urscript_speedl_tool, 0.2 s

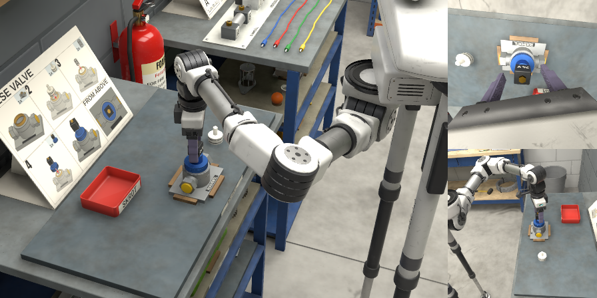R -68 983 1251, 0 100 0, -5 0 -100, 74. Base. Camera 1997, 0 62 78, 100 0 0

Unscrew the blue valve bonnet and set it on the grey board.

speedl(in_tool([-0.001, 0.001, 0.107, 0.00, 0.00, 0.00]), a=5)
rq_move(83)
set_base([0.000, 0.000, 0.00])
